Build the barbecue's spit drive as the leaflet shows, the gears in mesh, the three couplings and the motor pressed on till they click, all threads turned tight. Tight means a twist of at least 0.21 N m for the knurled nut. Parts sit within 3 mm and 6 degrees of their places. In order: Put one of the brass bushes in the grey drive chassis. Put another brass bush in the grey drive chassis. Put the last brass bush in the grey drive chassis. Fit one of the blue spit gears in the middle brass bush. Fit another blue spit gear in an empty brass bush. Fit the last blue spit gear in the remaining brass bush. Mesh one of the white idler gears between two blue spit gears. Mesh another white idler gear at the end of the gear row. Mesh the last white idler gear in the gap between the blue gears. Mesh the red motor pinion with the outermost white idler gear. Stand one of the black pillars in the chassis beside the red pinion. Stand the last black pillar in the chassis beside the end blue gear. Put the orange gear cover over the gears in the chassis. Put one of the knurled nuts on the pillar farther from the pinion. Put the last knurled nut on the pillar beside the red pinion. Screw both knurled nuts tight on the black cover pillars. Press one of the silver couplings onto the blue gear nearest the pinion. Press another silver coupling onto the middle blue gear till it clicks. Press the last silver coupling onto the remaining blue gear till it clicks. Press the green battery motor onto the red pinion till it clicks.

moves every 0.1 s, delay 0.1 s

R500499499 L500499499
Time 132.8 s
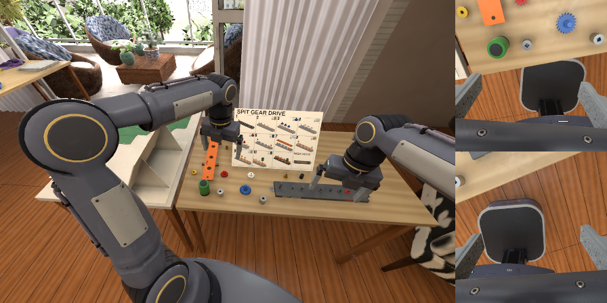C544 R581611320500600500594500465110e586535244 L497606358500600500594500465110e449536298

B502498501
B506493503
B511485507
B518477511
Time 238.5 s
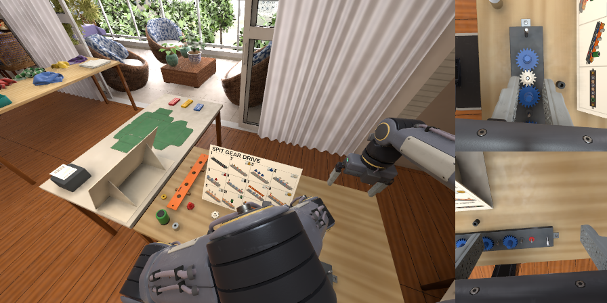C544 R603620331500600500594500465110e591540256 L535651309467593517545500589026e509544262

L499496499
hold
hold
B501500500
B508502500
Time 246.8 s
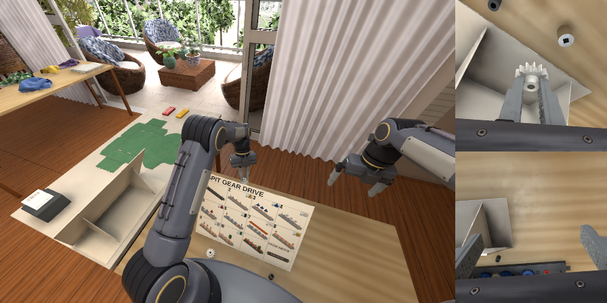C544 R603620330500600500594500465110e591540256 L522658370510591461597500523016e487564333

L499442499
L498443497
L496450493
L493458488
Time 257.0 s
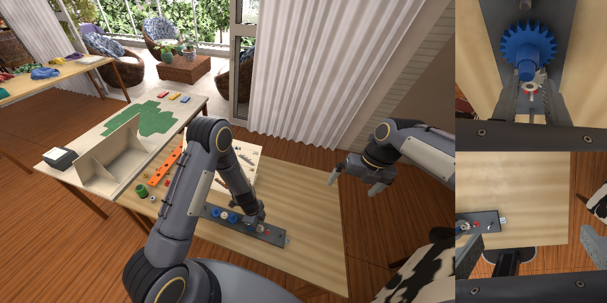C544 R603620331500600500594500465110e591540256 L539693328536591482545500589026e491566333

L498491499500502500500
L497482500500503500500
L491475503501507502500
L482474508502510503512
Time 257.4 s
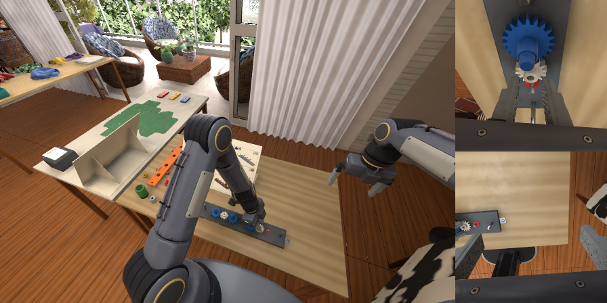C544 R603620331500600500594500465110e591540256 L538687328534592481549500587026e491560328

L472475515503513504500
L464480519503514504500
L459485522503515504500
L457490523503515504500
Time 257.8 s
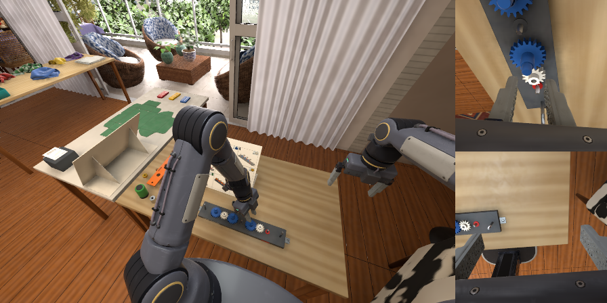C544 R603620331500600500594500465110e591540256 L524679336526594479566499576038e486553323

L457493523503516504500
L458495523504515504500
L457498524505515504500
L457500523504515504500
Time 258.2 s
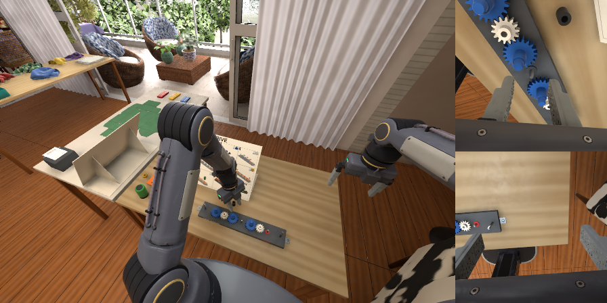C544 R603620331500600500594500465110e591540256 L507677346516597480581499559038e480551324

L457501524504515503500
L458502524505515503500
L458503524505515502500
L458504524505516502500
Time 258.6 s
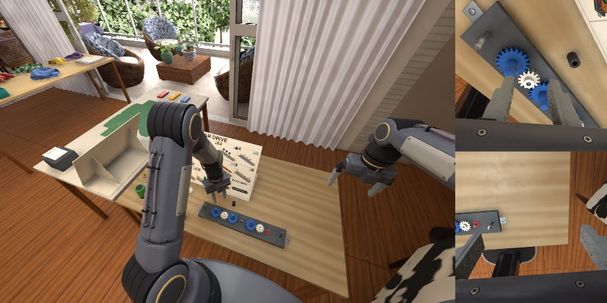C544 R603620331500600500594500465110e591540256 L489678356508598483592500540038e473553327

L458506524505515502500
L458507524505515502500
L459508524506515502500
L460509523506515501500
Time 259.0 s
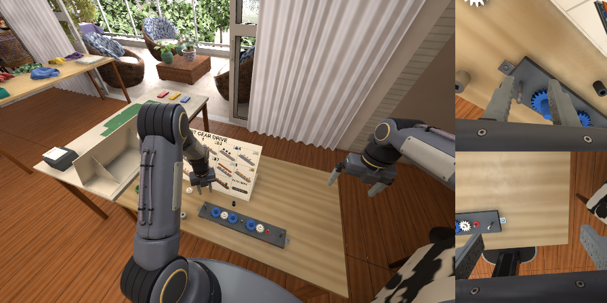C544 R603620331500600500594500465110e591540256 L472681366502599489598500519038e465556331

L460511523506515501500
L462513522505514501500
L467516520505513500500
L472517516504512500500
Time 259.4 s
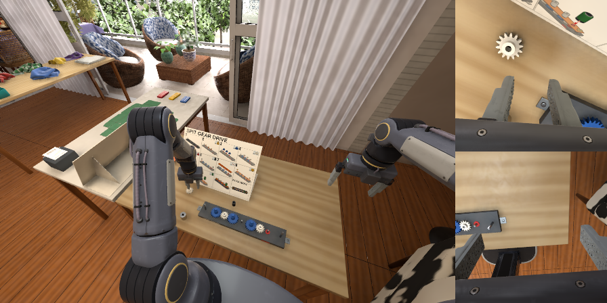C544 R603620331500600500594500465110e591540256 L456686376500600496600500498038e456562336

L482515511504509500500
L491513505503506500500
L497507501
L498502500
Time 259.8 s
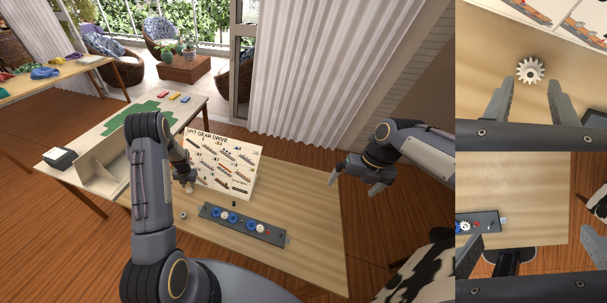C544 R603620331500600500594500465110e591540256 L451692379500600500599500488038e452566338

hold
hold
L501505499
L502510500
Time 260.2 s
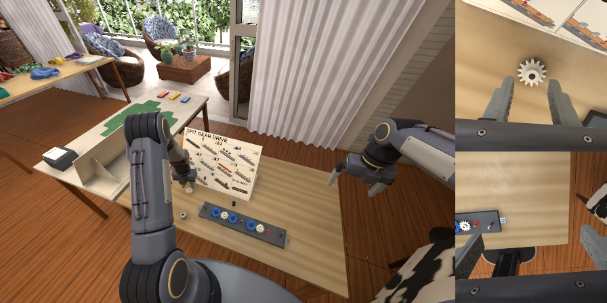C544 R603620331500600500594500465110e591540256 L451693379500600500599500488038e452567339

L501513500
L500512500
L500510499
L500506499
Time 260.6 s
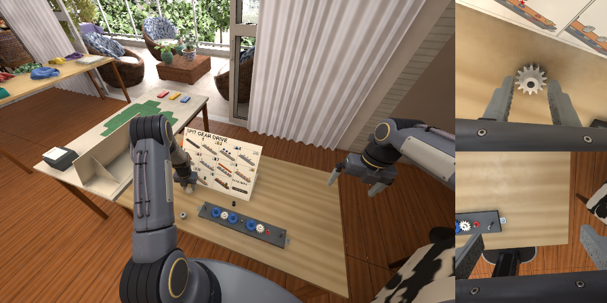C544 R603620331500600500594500465110e591540256 L451698380500600500599500488038e452571341

hold
L500500499
L500499499500500500462
hold
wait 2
